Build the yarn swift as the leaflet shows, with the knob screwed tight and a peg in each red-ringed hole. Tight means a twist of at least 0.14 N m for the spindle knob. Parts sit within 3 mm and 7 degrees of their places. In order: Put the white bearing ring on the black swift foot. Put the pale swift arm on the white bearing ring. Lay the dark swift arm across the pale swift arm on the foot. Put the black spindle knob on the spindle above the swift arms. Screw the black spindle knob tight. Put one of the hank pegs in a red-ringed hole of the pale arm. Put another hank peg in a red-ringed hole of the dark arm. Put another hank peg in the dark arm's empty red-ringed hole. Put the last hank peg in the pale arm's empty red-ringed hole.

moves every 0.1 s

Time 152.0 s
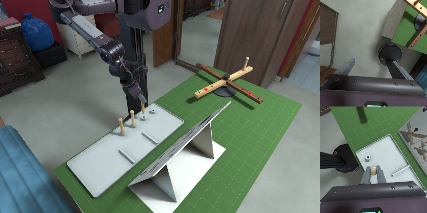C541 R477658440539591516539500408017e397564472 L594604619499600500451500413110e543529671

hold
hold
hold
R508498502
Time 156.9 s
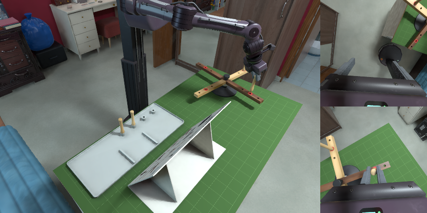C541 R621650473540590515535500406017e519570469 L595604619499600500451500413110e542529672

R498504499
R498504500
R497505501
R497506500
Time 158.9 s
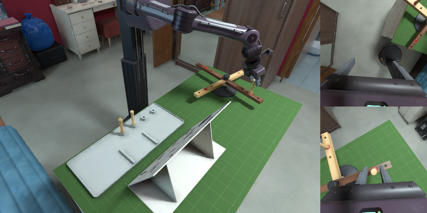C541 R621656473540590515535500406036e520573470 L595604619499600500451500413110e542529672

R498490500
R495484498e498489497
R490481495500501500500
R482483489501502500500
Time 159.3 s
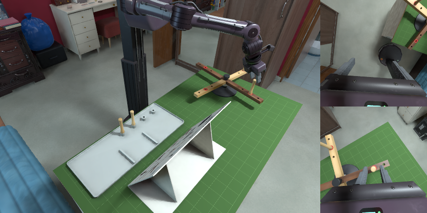C541 R619649472540590514534499406036e518569467 L595604619499600500451500413110e542529672

R472490482501503500500
R463497475500505501500
R458503471500505501500
R455506470501505501500
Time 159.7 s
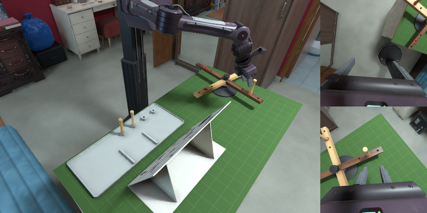C541 R603649460540591512528500404036e503568453 L595604619499600500451500413110e542529672

R453507471501505501500e461502476
R453506473501505501500e460499480
R452505475500505500500e458500482
R450503479500504500500e455501485
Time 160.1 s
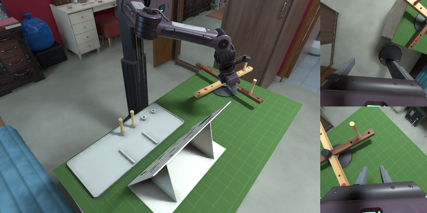C541 R582651448541591509520501402036e484569443 L595604619499600500451500413110e542529672

R447501483500503500500e453499488
R446502485500503500500
R447501485500504500500
R447501486500503500500
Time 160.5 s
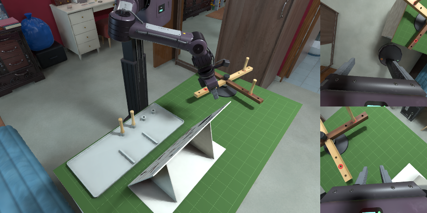C541 R559652441541591507514500401036e460568439 L594604619499600500451500413110e543529672

R447500486499503500500
R447500487499503500500
R447500488500503499500
R447501489500504500500
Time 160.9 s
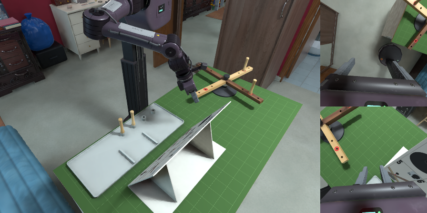C541 R535652435543590503509499400036e437568443 L594604619499600500451500413110e543529672

R446502491500504500500
R446502492500503500500
R446501493500503500500e460499525
R446501494500504500500e460500528
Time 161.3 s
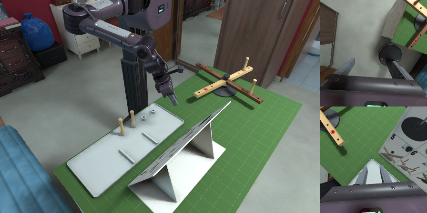C541 R511653431543590501504499400036e416567453 L594604619499600500451500413110e543529671

R446502496501504500500e463499530
R446502496501504500500
R446502495500504501500
R446502494500504501500
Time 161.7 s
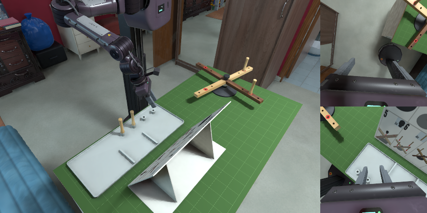C541 R487654429542591499498500400036e401565467 L594604619499600500451500413110e543529671

R446502495500504500500e478495533
R450505495500503500500e482495528
R459508496500503500500e489496520
R471511497e494498511
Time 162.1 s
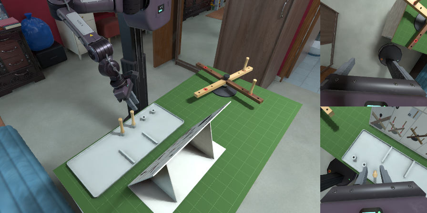C541 R467657427542590497493500400036e393563480 L594604619499600500451500413110e543529671

R483512499
R492508500
hold
R499500501500501500500
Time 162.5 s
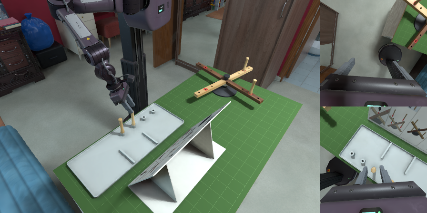C541 R464660426542591497493500400036e392563481 L594604619499600500451500413110e543529671

hold
hold
hold
hold
R501500501
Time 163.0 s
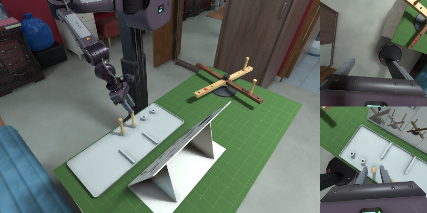C541 R464660426542591496492500400036e392563481 L594604619499600500451500413110e543529671

R502500501
hold
hold
R499502501
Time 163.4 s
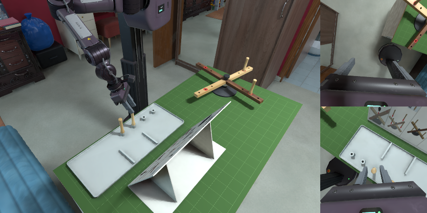C541 R465660426542591496492500400036e392563480 L594604619499600500451500413110e543529671

R499505501
R499508501
R499511501
R499512501
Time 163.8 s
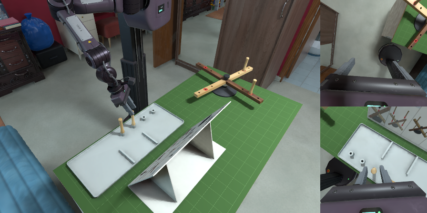C541 R465664426542591496492500400036e393563479 L594604619499600500451500413110e543529671

R499511501
R500508501
R500506501
hold
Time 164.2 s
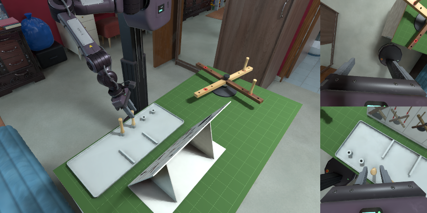C541 R465668426542591496492500400036e394564477 L594604619499600500451500413110e543529671

R499500501
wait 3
R499500501500500500464
hold
hold
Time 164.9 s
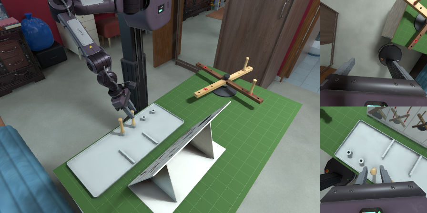C541 R465668427542591496492500400032e394564477 L594604619499600500451500413110e543529671

hold
hold
hold
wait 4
R500498501
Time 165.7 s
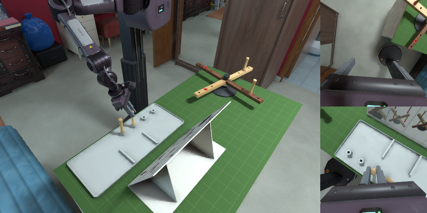C541 R465668427542591497492500400017e394564477 L594604619499600500451500413110e543529671

R500495501
R499491501
R499485501
R499481501
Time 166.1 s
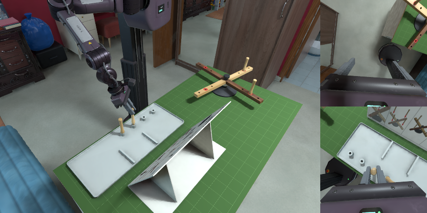C541 R465663426542591496492500400017e393563479 L594604619499600500451500413110e543529671

R499481501e497499507
R500485501
R500491501
hold
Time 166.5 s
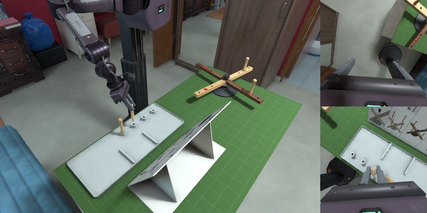C541 R465658427542591496492500400017e392562481 L594604619499600500451500413110e543529671

hold
hold
R507499505500499500500
R516498510
R527497516500498501500
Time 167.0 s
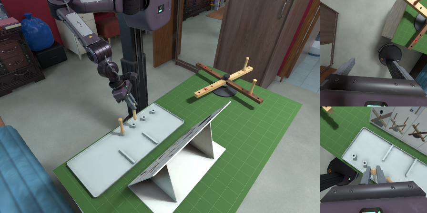C541 R468658429542591497493500400017e393563480 L594604619500600500451500413110e543529671

R535496521
R540495524500498500500e510507485
R543495526500497500500e511508481
R544495526501497500500e517506475
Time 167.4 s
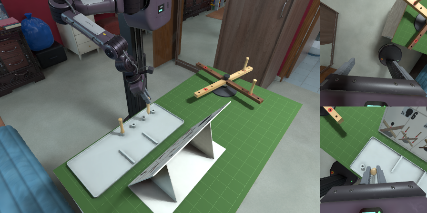C541 R486656439541591499496500400017e396565473 L595604619500600500451500413110e543529671

R545495526501497500500e521506470
R544495526500497500500e525505469
R543495527500497500500e529503469
R542495529501497500500e533504469
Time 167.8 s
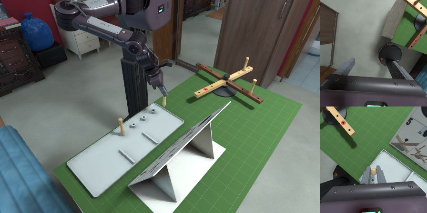C541 R506655450541591501501501400017e407567460 L594604619499600500451500413110e543529671

R540494532500497500500
R537494535500497499500
R535494537500497499500
R535494538
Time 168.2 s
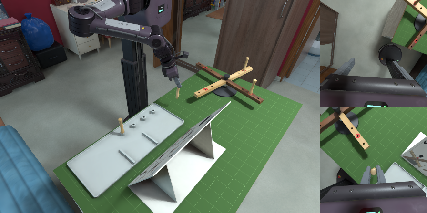C541 R523652465541591503505501400017e424568448 L594604619499600500451500413110e543529671

R535494538501498500500
R534494538501497499500
R534493538500497499500e559497487
R534493539500497499500
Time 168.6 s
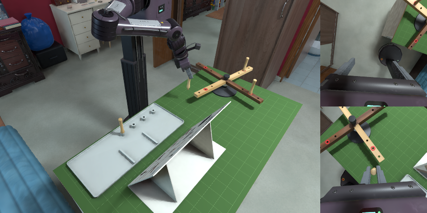C541 R539650482541591505509502400017e449568440 L595604619499600500451500413110e543529671

R533494538
R530495540500498500500
R528494542500497499500e560497508
R524494545 Le501498498
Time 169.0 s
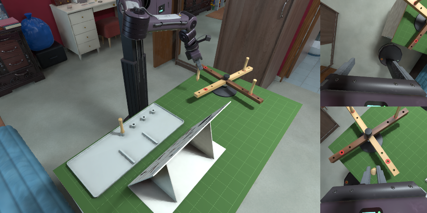C541 R553648500542591507513502401017e476567441 L595604619499600500451500413110e542530671

R520494546
R519494547499499499500
R518495547
R518494547499499499500
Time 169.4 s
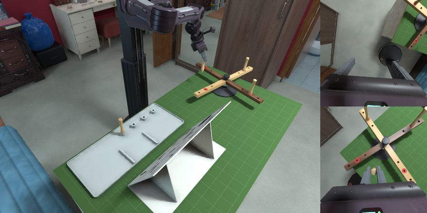C541 R563645521542590506514500401017e501566452 L595604619499600500451500413110e542529671

R517495546
R515498540500499500500
R511502531500498500500e525501526
R506505520500499499500e516500518
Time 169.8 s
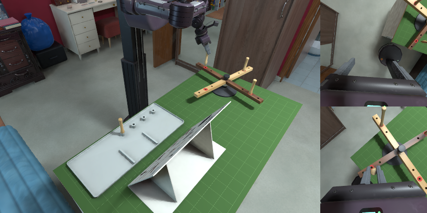C541 R570645539542590506516500401017e517566466 L595604619499600500451500413110e542529671

R502508510e508504511
R500508503
R499506500
R498503499
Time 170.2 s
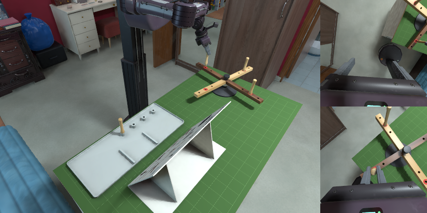C541 R571649542543590506515500401017e519568469 L595604619499600500451500413110e543529671

hold
hold
R499499500
hold
R499500500
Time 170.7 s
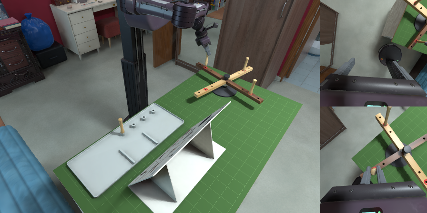C541 R571649542543590506516499401017e519568469 L595604619499600500451500413110e542529671

hold
R498502500
R498503500
R499504499
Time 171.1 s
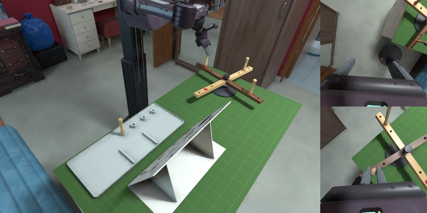C541 R571650542543590506516499401017e519569469 L595604619499600500451500413110e542529671

R499504499
R499505499
R498506499
R498506500
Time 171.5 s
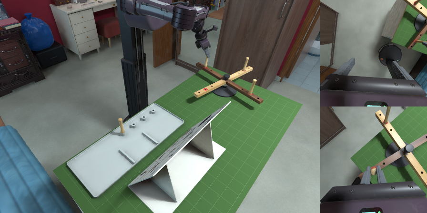C541 R571653542543590506516499401017e519571469 L595604619499600500451500413110e542529671

R499506500
R499505500
R498504500
hold
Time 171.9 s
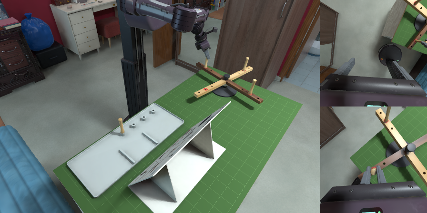C541 R571655542543590506515499401017e519572469 L595604619499600500451500413110e542529671

hold
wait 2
R498500499
R497500499
hold
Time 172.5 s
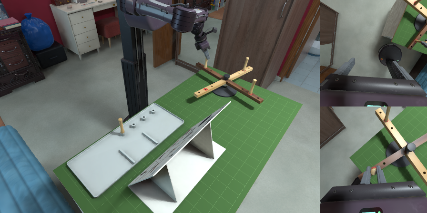C541 R571656541543590506516499401017e519572469 L595604619499600500451500413110e542529671

hold
hold
R498499500500500500520
hold
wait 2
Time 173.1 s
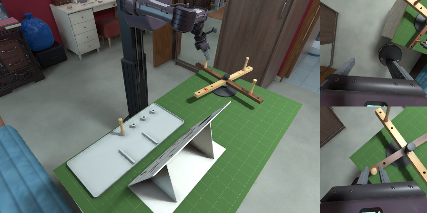C541 R571655542543590506516499401036e519572469 L595604619499600500451500413110e542529671

hold
hold
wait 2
R499496499
R499490499
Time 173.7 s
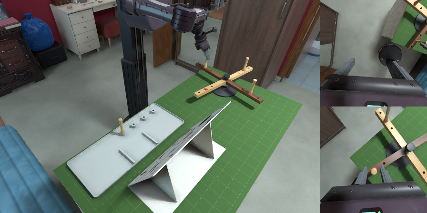C541 R571654541543590506516499401037e519572469 L595604619499600500451500413110e542529671

R497484497
R495481492500501500500
R492482482500502500500e490487486
R487487470501504500500
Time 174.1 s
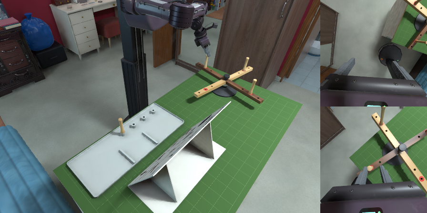C541 R569647536543590505513500401037e516568465 L595604619499600500451500413110e542529671

R483493460501506501500
R480498453501507501500
R479500449501507501500e457498467
R478502448500507501500e453498470
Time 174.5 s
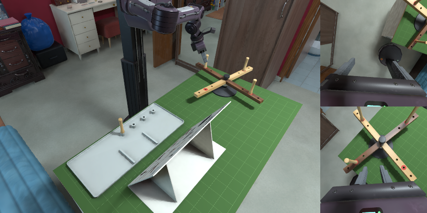C541 R560646514542591502503501400037e500566451 L595604619499600500451500413110e542529671

R478501449500507500500e449499474 Le502499499
R478502450501507500500e446499477
R477502451501507501500
R474501451500506501500
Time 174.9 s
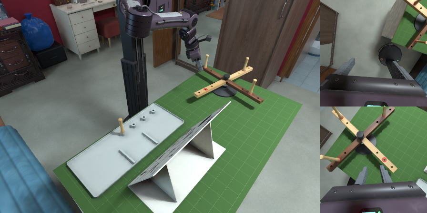C541 R552647495542591499493502400037e476566441 L595604619499600500451500413110e542529671

R469504454500506500500
R465505458500506500500
R461505461500506501500
R460505463500506501500
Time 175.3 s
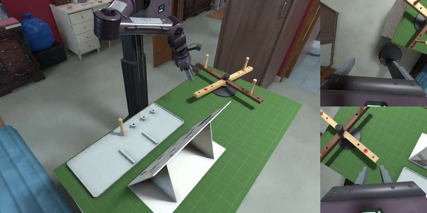C541 R537649476541591496484502401037e447568440 L594604619499600500451500413110e543529671

R459505463499506500500
R459506463499506500500
R459506463500506501500
R459505463500506501500e454500528
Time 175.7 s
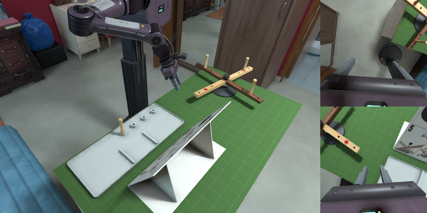C541 R517652457539592491474502403037e422567449 L594604619499600500451500413110e543529671

R459505463499507500500e457501530
R459505464499507500500e464500530
R457504466499506500500e469498531
R455503468500506500500e473497532
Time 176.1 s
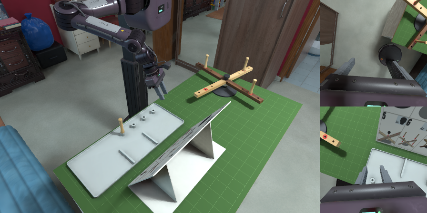C541 R498654441538591487465501406037e404567463 L594604619499600500451500413110e543529671

R454502470500507500500e476496530
R453500471499507500500e479496530
R452500472499507500500e482498528
R452500473499507500500
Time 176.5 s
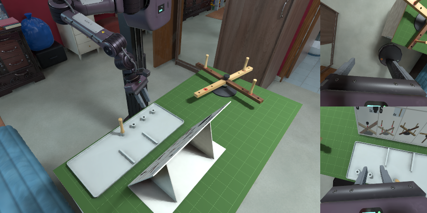C541 R478655428537591482455500411037e394566477 L594604619499600500451500413110e543529671

R452500473499507499500
R453501473499507499500
R457504476499506500500e495499512
R464507480500505500500e496502507
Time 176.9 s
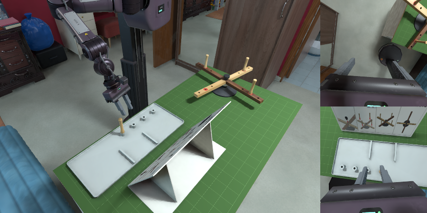C541 R458656416536591478447500415037e390564485 L594604619499600500451500413110e543529671

R474510486500504500500
R485510492
R493508497
R497503500
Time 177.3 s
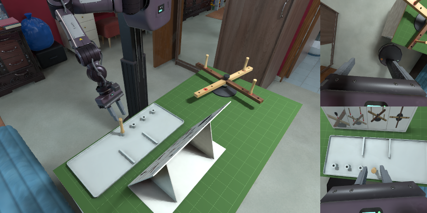C541 R452660413535591477445500417037e390565485 L594604619499600500451500413110e543529671

hold
hold
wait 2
R501500501
hold
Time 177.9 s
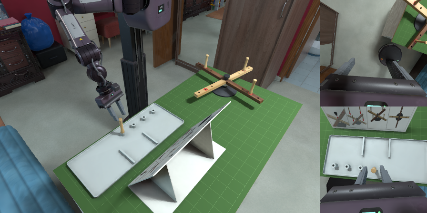C541 R452660413535591477445500417037e390565485 L594604619499600500451500413110e543529671

hold
hold
R499501501
R499504501
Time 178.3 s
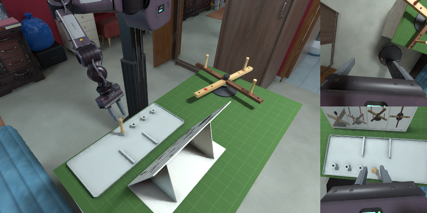C541 R452661413535591477445500417037e390565485 L594604619499600500451500413110e543529671

R499508501
R499511501
R499512501
R499511501
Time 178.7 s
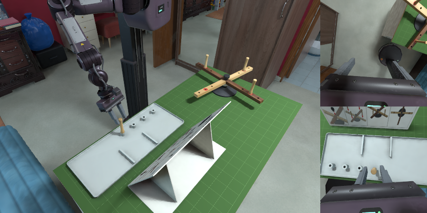C541 R452666413535591477445500417037e391566483 L594604619499600500451500413110e543529671

R499509501
R499506501
hold
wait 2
R500500501500500500464
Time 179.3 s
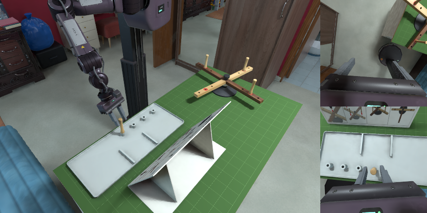C541 R452668413535591477445500417037e391566482 L594604619499600500451500413110e543529671

hold
hold
R499499501
hold
